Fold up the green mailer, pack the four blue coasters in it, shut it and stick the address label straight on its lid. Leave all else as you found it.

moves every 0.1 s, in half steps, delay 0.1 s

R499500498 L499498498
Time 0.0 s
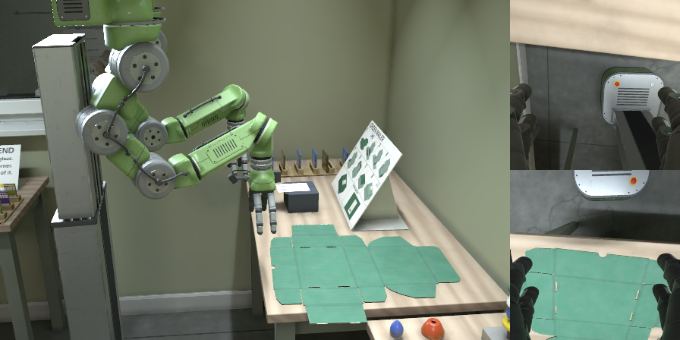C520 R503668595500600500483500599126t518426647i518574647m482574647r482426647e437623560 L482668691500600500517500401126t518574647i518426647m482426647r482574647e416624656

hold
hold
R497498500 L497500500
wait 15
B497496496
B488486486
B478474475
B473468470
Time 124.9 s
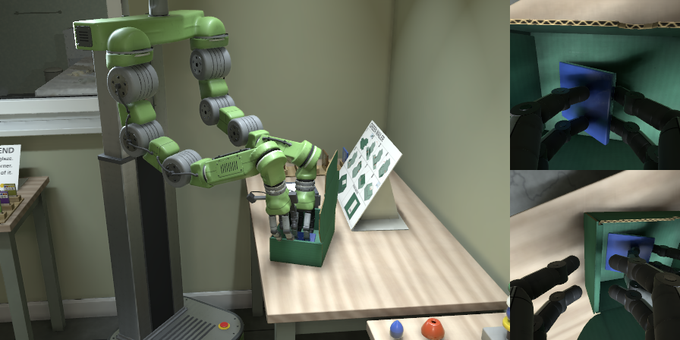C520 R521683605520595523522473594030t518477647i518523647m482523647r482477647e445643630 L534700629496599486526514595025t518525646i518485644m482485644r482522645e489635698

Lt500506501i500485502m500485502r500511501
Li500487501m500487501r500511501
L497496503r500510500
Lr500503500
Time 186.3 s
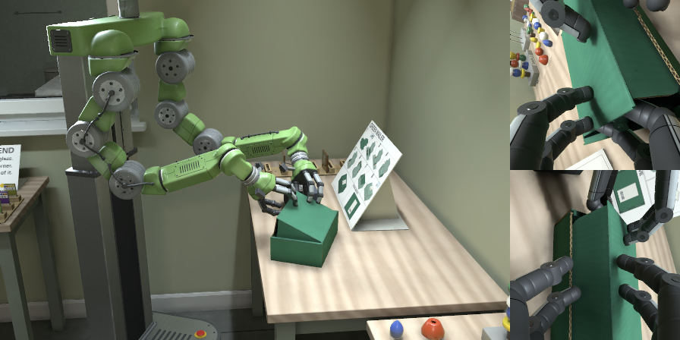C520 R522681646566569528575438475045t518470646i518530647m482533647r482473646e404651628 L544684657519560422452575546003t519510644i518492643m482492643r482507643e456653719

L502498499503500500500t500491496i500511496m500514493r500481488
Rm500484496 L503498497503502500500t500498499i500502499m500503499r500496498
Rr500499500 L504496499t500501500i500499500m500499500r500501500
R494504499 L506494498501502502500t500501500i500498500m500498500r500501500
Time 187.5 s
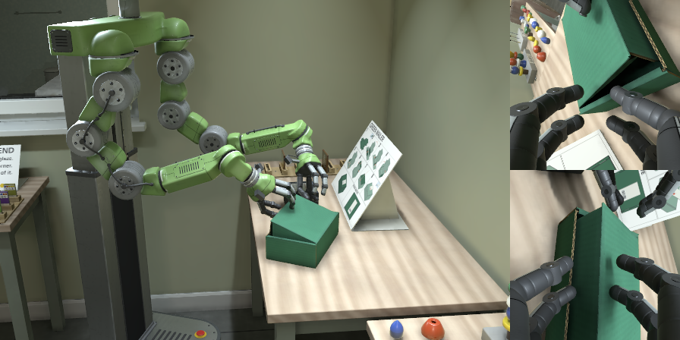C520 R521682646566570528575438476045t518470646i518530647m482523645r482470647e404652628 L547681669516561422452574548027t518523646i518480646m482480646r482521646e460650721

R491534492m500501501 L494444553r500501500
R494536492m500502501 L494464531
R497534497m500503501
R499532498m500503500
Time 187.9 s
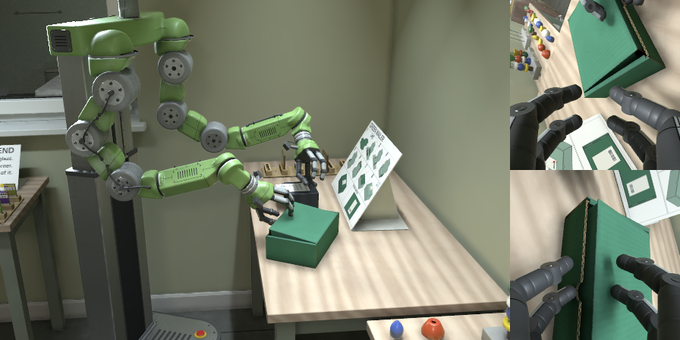C520 R520688645566570528575439475045t518470646i518530647m482525646r482470647e402653628 L547672678516561423452574548028t518522646i518478646m482479646r482522646e461648724

R499528498m500503500
Rm500503500
R497490500
R498452501m500502501
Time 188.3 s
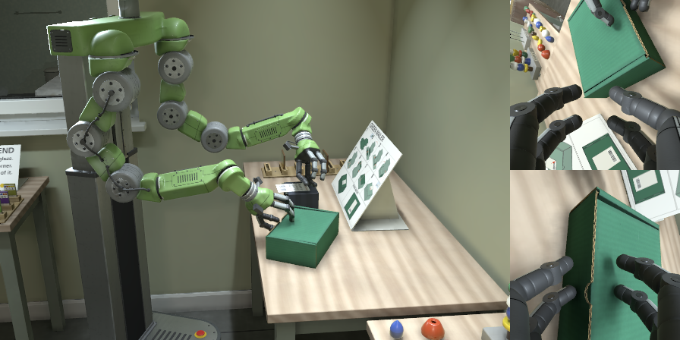C520 R520692644566570527575439475045t518470646i518530647m482529646r482470647e401654628 L547673678516561423452573548027t518522646i518478646m482479646r482522646e461648724

R500416500
R500402500m500501500
R498416501
R498450501
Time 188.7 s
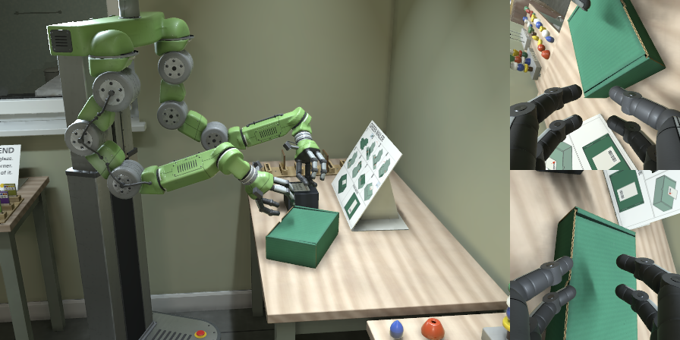C520 R520675645566570527575438475045t518470646i518530647m482530647r482470647e404650628 L547673678516561422452573548027t518522646i518478646m482479646r482522646e461648724

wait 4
R497498500
hold
R497498500
hold
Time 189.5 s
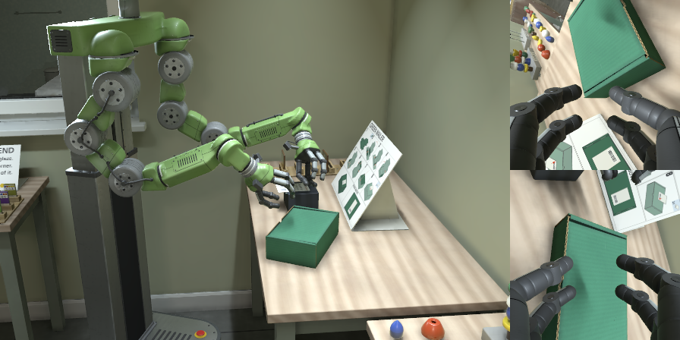C520 R520673645566570528575439475045t518470646i518530647m482530646r482470647e404649628 L547673678516561423452573548027t518522646i518478646m482479646r482522646e461648724

hold
B499498502
B495492512
B488482527
B481471543
B475461556
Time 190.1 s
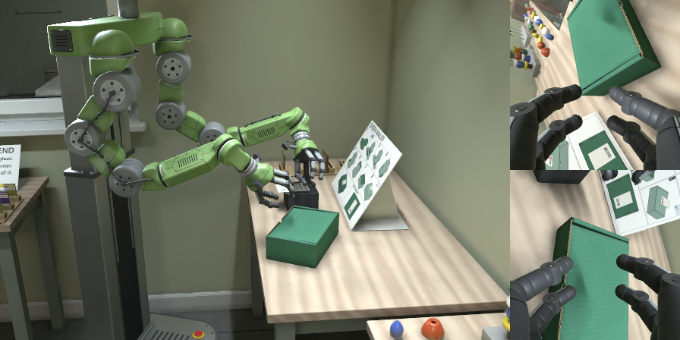C520 R519673647565570530576439478045t518470646i518530647m482530646r482470647e403649626 L545673681518561423450573546027t518522646i518478646m482479646r482522646e457648724

B471453566
B468449573
B468448576
B469449574
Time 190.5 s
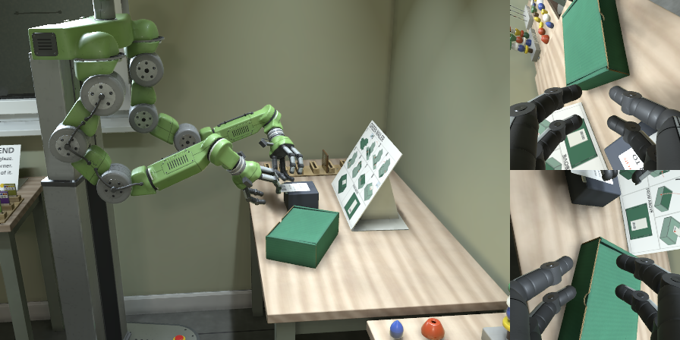C520 R505673655558570542579438494045t518470646i518530647m482530646r482470647e396649610 L523672693534561428442574536027t518522646i518478646m482479646r482522646e426648717

B471452569
B475459559
B480468547
B486478532
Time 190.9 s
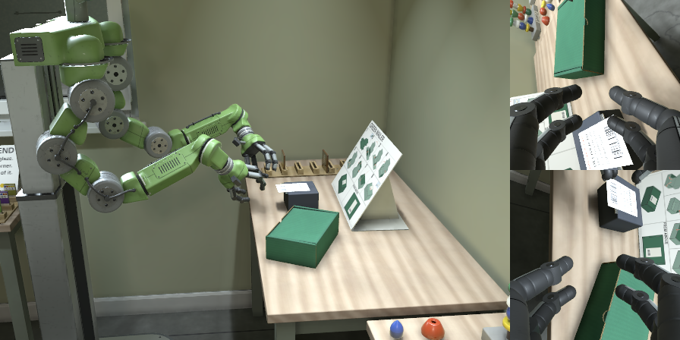C520 R493673660549570552578439508045t518470646i518530647m482530646r482470647e394649596 L503672701547561436437573524027t518522646i518478646m482479646r482522646e405648707

B493490516
hold
hold
hold
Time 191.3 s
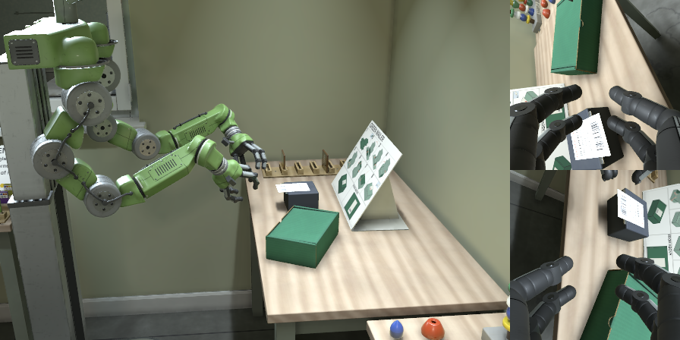C520 R490673661547570555578439512045t518470646i518530647m482530646r482470647e394649594 L499672703549561438436573522027t518522646i518478646m482479646r482522646e402648706

hold
hold
hold
R497498497
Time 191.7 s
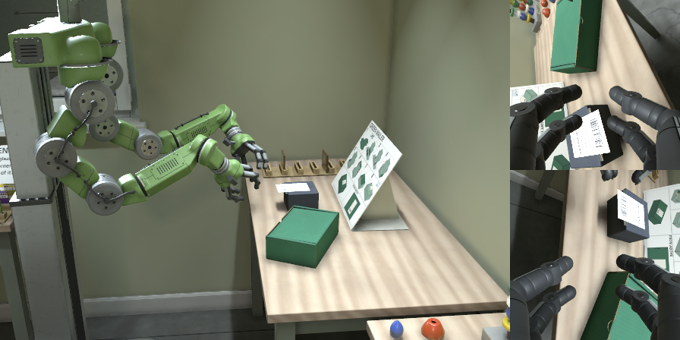C520 R490673661547570554578439512045t518470646i518530647m482530646r482470647e394649594 L499672703549561438436573521027t518522646i518478646m482479646r482522646e401648706

hold
hold
hold
L503498500505486493500t500497500i500503500m500502500r500497500
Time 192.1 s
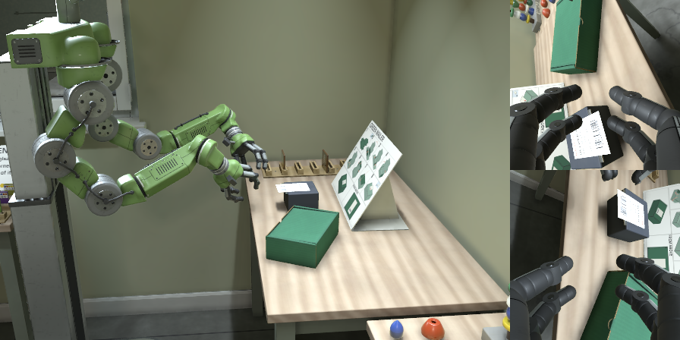C520 R490673661547570554578439512045t518470646i518530647m482530646r482470647e394649594 L499673703549561438436573521027t518522646i518478646m482479646r482522646e402648706

L508498504507470487500t500495499i500508498m500508498r500492498
L511500504510462484500t500499500i500501500m500501500r500499500
L512500506512462483500t500496499i500506498m500507498r500494498
L512504506512462483500t500489496i500516494m500515494r500485494
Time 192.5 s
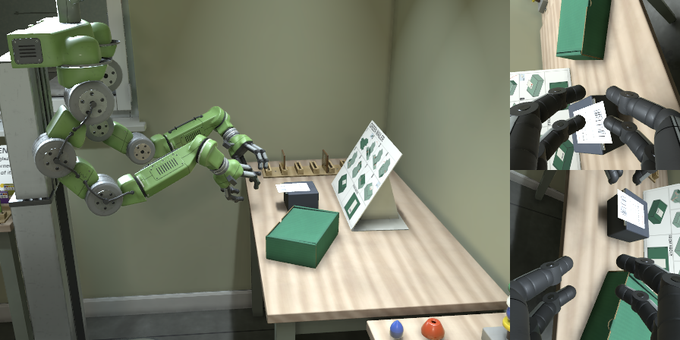C520 R490673661547570554578439512045t518470646i518530647m482530646r482470647e394649594 L502672705565559452438578513020t518519646i518482646m482482646r482518645e392652700

L511510504509460482500t500499500i500502500m500502500r500498500
L510512502509460482500t500504502i500494503m500494503r500505503
L507516502511462481500i500489504
L507516502512462483500r500506502
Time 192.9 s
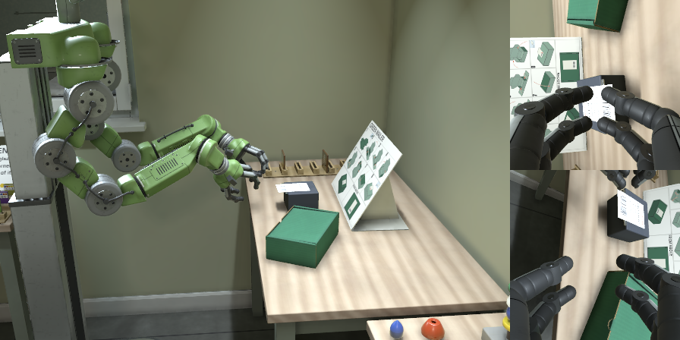C520 R490673661547570554578439512045t518470646i518530647m482530646r482470647e394649594 L504674706580554473444583504012t518516645i518487645m482487645r482513644e384655695

L507520502512460483500m500498500
L510520502512460483500
L508520501510464484500
L506512498506478488500
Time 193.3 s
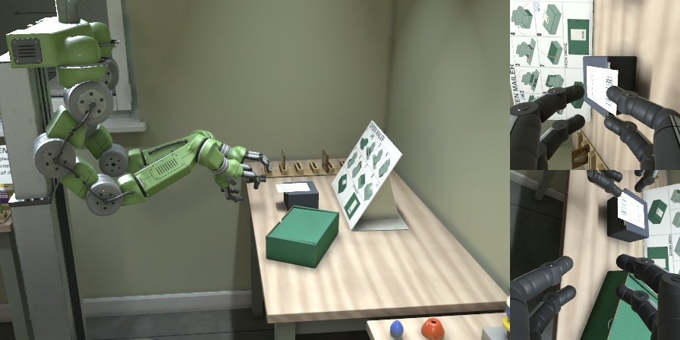C520 R490673661547570554578439512045t518470646i518530647m482530646r482470647e394649595 L507678708590544504456590497022t518519647i518481647m482481646r482519647e375658691

hold
hold
hold
L504532502502502483500
